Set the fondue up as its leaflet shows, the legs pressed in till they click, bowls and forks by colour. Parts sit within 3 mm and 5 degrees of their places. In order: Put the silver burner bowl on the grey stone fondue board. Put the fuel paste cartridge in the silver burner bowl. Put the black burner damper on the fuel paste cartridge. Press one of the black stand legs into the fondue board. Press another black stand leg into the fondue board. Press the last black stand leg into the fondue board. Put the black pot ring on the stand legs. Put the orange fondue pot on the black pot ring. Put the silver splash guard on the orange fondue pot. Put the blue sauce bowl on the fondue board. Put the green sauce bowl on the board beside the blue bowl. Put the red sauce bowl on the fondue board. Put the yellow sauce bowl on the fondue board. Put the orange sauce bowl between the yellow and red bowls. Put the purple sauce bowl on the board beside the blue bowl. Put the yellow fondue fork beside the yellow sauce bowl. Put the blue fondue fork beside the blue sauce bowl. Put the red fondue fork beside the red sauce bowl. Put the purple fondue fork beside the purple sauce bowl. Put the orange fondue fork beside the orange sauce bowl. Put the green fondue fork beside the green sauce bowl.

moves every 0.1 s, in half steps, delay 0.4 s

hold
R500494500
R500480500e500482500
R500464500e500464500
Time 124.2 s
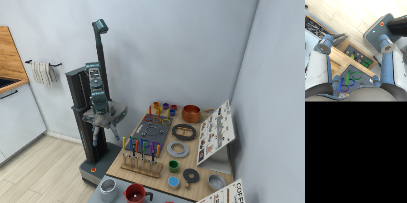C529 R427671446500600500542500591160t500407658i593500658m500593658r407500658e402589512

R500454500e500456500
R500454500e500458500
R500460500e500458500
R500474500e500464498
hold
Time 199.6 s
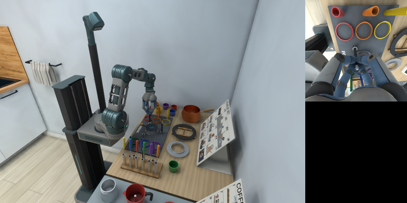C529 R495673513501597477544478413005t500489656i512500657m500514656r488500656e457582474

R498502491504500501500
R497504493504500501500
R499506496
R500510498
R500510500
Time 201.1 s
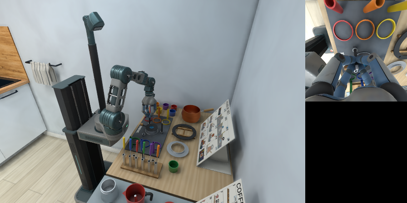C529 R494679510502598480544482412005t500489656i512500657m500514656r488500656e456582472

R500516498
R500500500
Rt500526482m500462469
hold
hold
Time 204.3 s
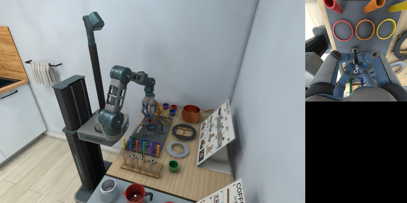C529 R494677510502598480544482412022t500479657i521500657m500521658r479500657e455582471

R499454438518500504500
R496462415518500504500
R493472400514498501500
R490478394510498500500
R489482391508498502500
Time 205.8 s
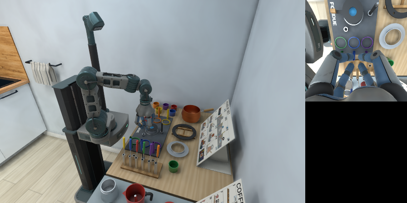C529 R489658445500600500547500412024t500478657i521500657m500522658r478500657e420575440

R499526449481500514500
R498530471486500509500
R499520487
hold
hold
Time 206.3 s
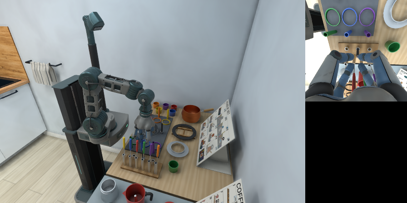C529 R488663422490599489547495412024t500478657i521500657m500522658r478500657e427576439

hold
hold
hold
R500518500
R500536500
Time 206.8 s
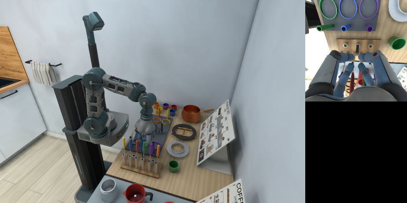C529 R487666420488598486548493412024t500478657i521500657m500522658r478500657e429576440

R500546500
R500548500
R498542500500500500500
R500532500
R500518500
hold
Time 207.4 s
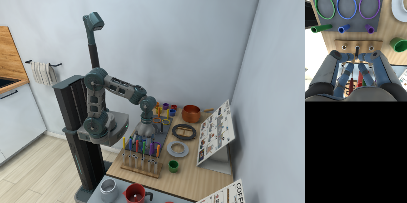C529 R488673420488598485548493412024t500478657i521500657m500522658r478500657e433577439

hold
Rt500505500i496500500m500495500r505500500
hold
Rt500505500m500495500
Rt500505500i496500500m500494500r505500500
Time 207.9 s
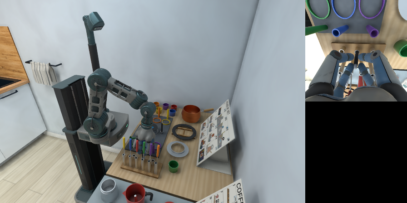C529 R487679420488598485548493412024t500478657i521500657m500522658r478500657e435577439

Rt500505500i496500500m500495500r505500500
Rt500505500i496500500m500494500r505500500
Rt500500499i496500500m500499499r505500500
Rt500499499i498500500r500500499
Rt500512494i485500492m500482490r516500491
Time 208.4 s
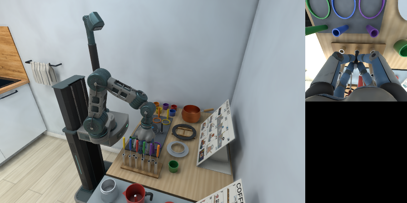C529 R487679420488598485548493412011t500485657i517500657m500515658r484500657e435577439

Rt500522487i471500479m500467478r531500478
Rt500525484i466500474m500463473r536500473
Rt500520488i472500481m500469479r529500480
Rr529500480
hold
Ri473500481
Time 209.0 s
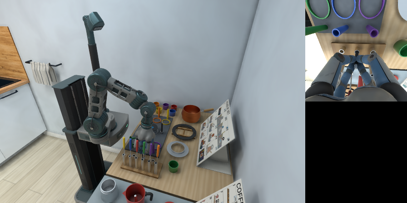C529 R487679420488598485548493412005t500488656i513500656m500512657r488500657e435577439

R500496500
R500478502
R501458504
R502452509
R503454515t500521488i471500480m500468478r531500478
R507462534505498497500t500523486i467500476m500464474r535500474
R509468555508496493500t500526483i464500472m500461470r538500470
R507472571510496494500t500527482i463500470m500460468r539500468
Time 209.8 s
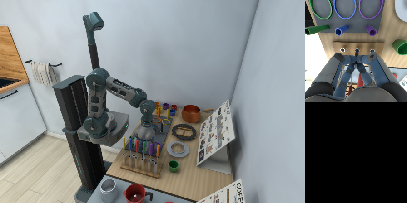C529 R488673421488598485548493412005t500488656i513500656m500512657r488500657e432576439

R509478584510496494500
R506484593507498495500
R501490598505498497500
R496498602502496500500
R492506603500496502500e520502512
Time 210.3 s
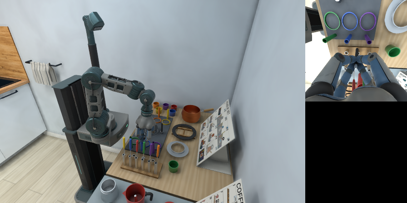C529 R489664434493599490550495413005t500488657i512500656m500512657r488500657e426576441

R489514600497496503500
R484520595495496505500
R486524583492496509500
R487528569492498509500
R490532547495498505500
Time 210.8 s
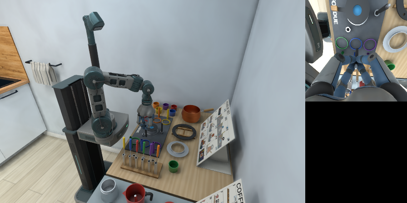C529 R489663461494599491552495415005t500488657i512500656m500512657r488500657e430576443

R496532526
R500520510
R500506502
hold
hold
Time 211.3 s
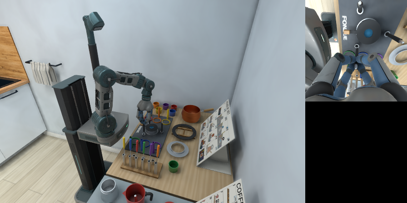C529 R485671479489598484555492417005t500488657i512500656m500512657r488500657e441577451

hold
R497502495502500498500
R496504491503500497500
R494504490503500497500
R496504491502500498500
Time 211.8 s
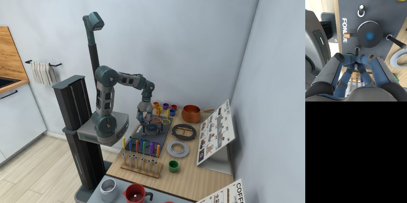C529 R485673480489598485555493417005t500488657i512500656m500512657r488500657e441577451

R497506493502500498500
R499508496
R500510498
R500510500
R500510500
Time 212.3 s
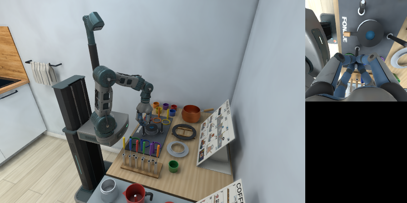C529 R484674478491599487555494416005t500488657i512500656m500512657r488500657e438577449

R500510500
R500512500
R500512500t500526482i463500469r539500467
R500510500
R500510500
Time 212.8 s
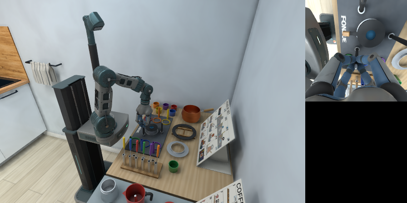C529 R484677478492599487555494416005t500488657i512500656m500512657r488500657e439577449

R500510500
R500510500
R500512500
R500516500
R500516500
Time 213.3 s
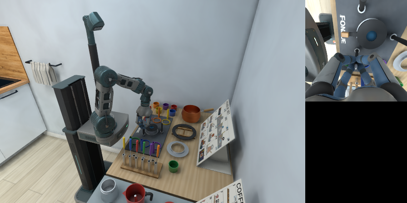C529 R484679478492599487555494416005t500489656i512500656m500512657r488500657e440577450

R500500500
hold
hold
hold
hold
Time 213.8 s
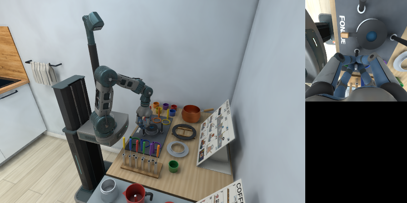C529 R484680478492599487554494416005t500489656i512500656m500512657r488500657e440577450

hold
R500498500
R500496500
hold
hold
hold
R500500500
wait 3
Rt500517490i476500484m500473483r526500483
R500496500t500503499i496500498m500495498r505500498
Rt500498500i502500500m500502500r498500500
Rt500496500i503500500m500504500r496500500
Rt500494499i505500499m500507499r494500499
R500498500t500494500i507500500m500507499r493500499
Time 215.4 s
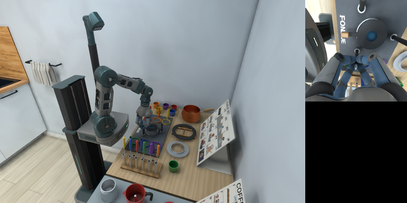C529 R484679478492599487555494416006t500488657i513500656m500513658r488500657e440577450

Ri504500501m500504500r495500500
Rt500498501
hold
hold
hold
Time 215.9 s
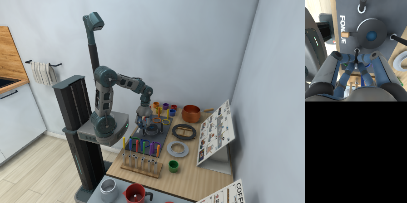C529 R484679478492599487555494416022t500480657i520500657m500521657r480500657e440577450

R500478500
R500458500t500494500i506500500m500506500r494500500
R502452500t500486500i514500500m500514500r486500500
R510458502
R527466510502502498500
R541476519507502497500
R556486535507502495500
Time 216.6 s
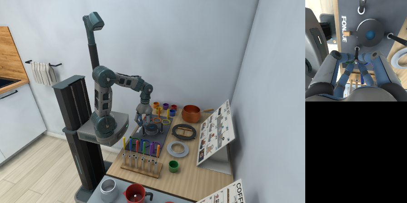C529 R484672478492599488555494417033t500474657i525500658m500526658r474500657e437576448

R568492547505502495500
R577498551505504497500
R582504546503504497500
R582510538503504497500
R581514532503504497500
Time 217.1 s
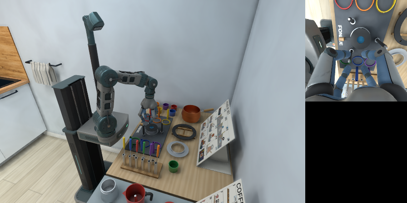C529 R497666485495600492553496415050t500466657i534500657m500535658r465500657e444577451

R583520522503504497500
R585528514503502497500
R585536506505502495500
R582542501506504493500
R570552499505504495500e553536511
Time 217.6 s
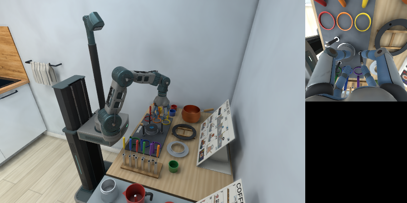C529 R519669495496600495550498413050t500466657i534500657m500535658r465500657e463582462

R556560498505502495500e545538508
R535556497503502495500
R519546498
R506526499
hold
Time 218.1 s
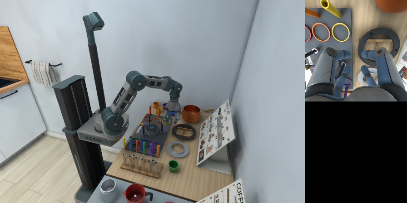C529 R539681496498600499547500412050t500466657i534500657m500535658r465500657e479591466

R500500500
hold
R500504500
R498520500502500500500
R498536500
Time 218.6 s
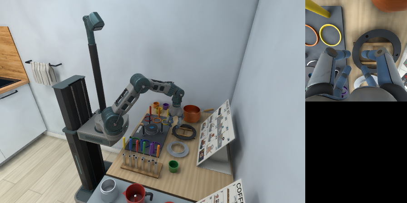C529 R542688495500600499547500412050t500466657i534500657m500535658r465500657e482594467

R500542498
R500536498
R500520500
hold
hold
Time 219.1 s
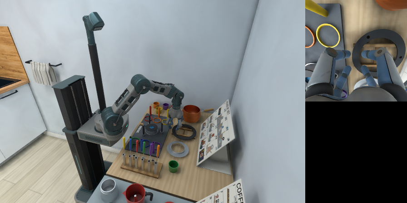C529 R542694495500600500547500411050t500466657i534500657m500535658r465500657e484596468

Rt500505500i495500500m500495500r504500500
hold
Rt500505500i495500500m500495500r504500500
Rt500505500i495500500m500495500r504500500
Rt500505500i495500500m500495500r504500500
Rt500505500i495500500m500495500r504500500
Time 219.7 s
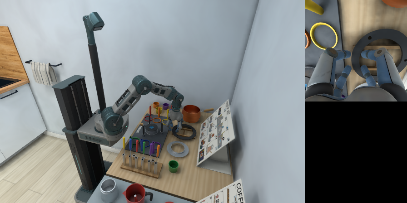C529 R542697496500600500547500412043t500469657i531500658m500532658r468500657e485597468

Rt500505500i495500500m500495500r504500500
Rt500505500i495500500m500495500r504500500
Rt500505500i495500500m500495500r504500500
Rt500501500i495500500m500495500r504500500
Ri494500500m500494500r504500501
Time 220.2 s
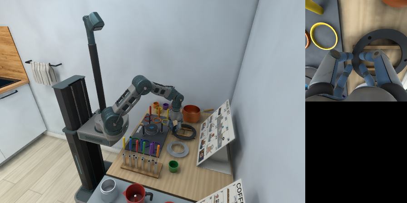C529 R542697496500600500547500411029t500476658i524500658m500525658r473500657e485597468

Rt500500499i493500499m500493499r504500500
Ri493500499m500493499r499500500
Ri492500499m500492499r500500499
Rm500491498
Ri497500498m500491498
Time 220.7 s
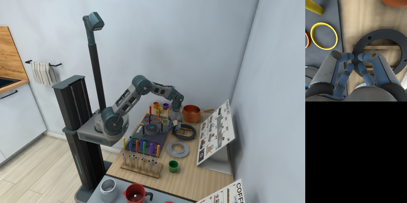C529 R542696495500600500547500412024t500477658i519500659m500520659r477500658e485597468

Rt500507497i488500494m500488494r509500496
Rt500518491i472500483m500472483r526500487
Rt500528484i459500470m500459469r539500474
Rt500531481i456500465m500455464r543500469
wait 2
R496480501
R492454500
R484430501
R473416502
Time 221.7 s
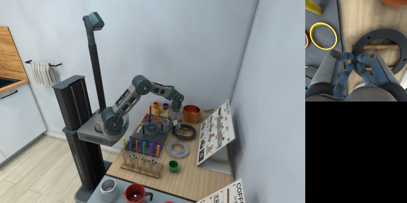C529 R542696495500600500546500411022t500476658i517500659m500517660r476500658e484597468

R458412505
R448416505
R436428505
R425440504
R417452507
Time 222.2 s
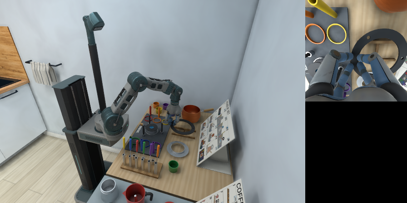C529 R536679496499600501546501411022t500476658i517500659m500517660r476500658e476589465

R409460503
R403470502
R400478501
R398486498
R398494496e428492466
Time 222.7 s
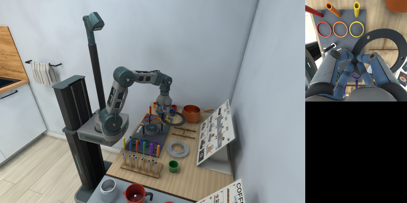C529 R515664497500600501547501411022t500476658i517500659m500517660r476500658e457580458

R409502497
R423510496
R451520498
R474526496
R488516497
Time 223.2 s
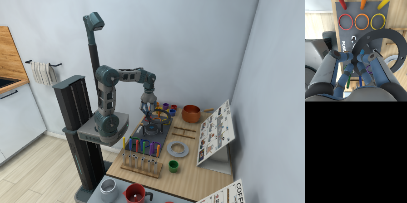C529 R488662496500600500546500411022t500476658i517500659m500517660r476500658e439576449

R496504499
hold
R500498500498500498500
hold
hold
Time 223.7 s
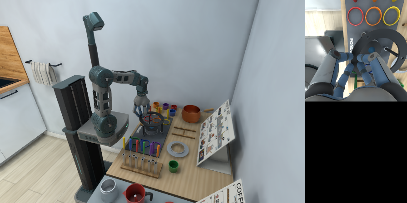C529 R481667496499600501547501412022t500476658i517500659m500517660r476500658e435576447

hold
R500498500499500496500
R500500500499500494500
R498500502499500494500
R498500502499500494500
R498500502497502493500
R498502500e506498493
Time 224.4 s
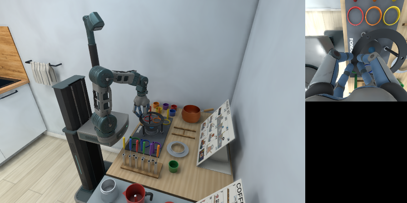C529 R481667496500600500547500412022t500476658i517500659m500517660r476500658e435576447

R500502502499500496500
R502504500499500494500
R498506500
R496508499
R500508500
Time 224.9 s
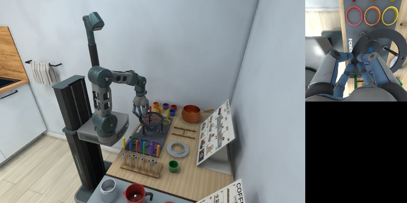C529 R481668496504600499546498411022t500476658i517500659m500517660r476500658e435576446

R500506500
R500506500
R500508500
R500508500
R500508500
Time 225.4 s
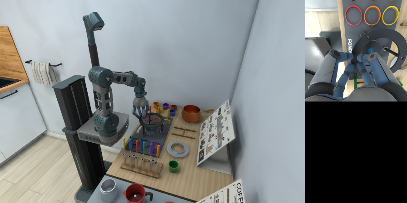C529 R481670496505600499546497411022t500476658i517500659m500517660r476500658e435576446

hold
R500498500
hold
hold
hold
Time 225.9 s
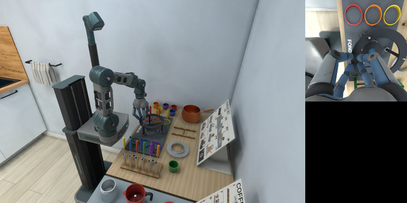C529 R481672496506600499546497411022t500476658i517500659m500517660r476500658e436576447

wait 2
R500500500500500500500m500456465r543500470
Rt500524486i466500475m500465474r534500478
Rt500509495i490500491m500489490r514500492
Rt500496499i510500498m500510497r496500499
R500498500t500494500i514500499m500514498r493500500
Rt500493501i516500500m500516500r492500501
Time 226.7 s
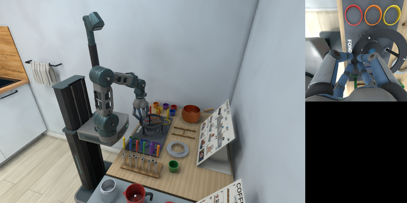C529 R481672496505600500546497411023t500475658i517500659m500517659r476500658e436576447

Rt500496501i509500501m500509501r495500501
Ri503500500m500503500
Rm500499500
Ri499500500
hold
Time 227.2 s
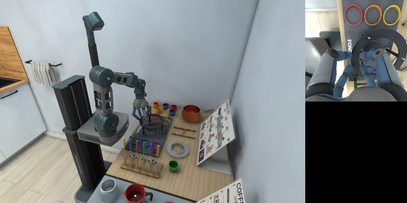C529 R481672496506600499546497411043t500469657i531500657m500531657r469500657e436576447

hold
R500480500
R502464500t500494500i506500500m500506500r494500500
R513464505500498502500t500482500i518500500m500518500r482500500
R525476509499496504500t500471500i529500500m500529500r471500500
R540486515499494504500t500465500i536500500m500537500r464500500
R549492519500494502500t500463500i539500500m500539500r461500500
R560500525500494500500t500468499i531500500m500531500r468500500
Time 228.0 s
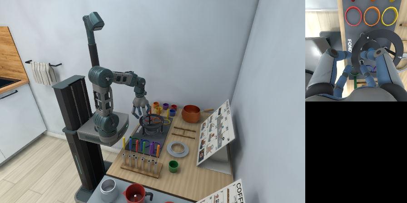C529 R481667496506600500546497411048t500466658i533500657m500533657r466500657e435576445

R567506529500492500500i523500499m500523499r477500499
R571508530500490498500
R571506530500490498500
R573506530500492498500
R573506530500492498500
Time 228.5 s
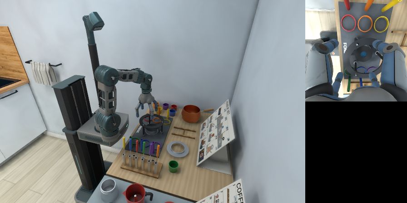C529 R494665501503600499551498414150t500414658i582500658m500583658r417500659e446577454

R573506530500492498500
R571504530500492498500
R573504530500490498500
R573504530502490498500
R573504530502492498500
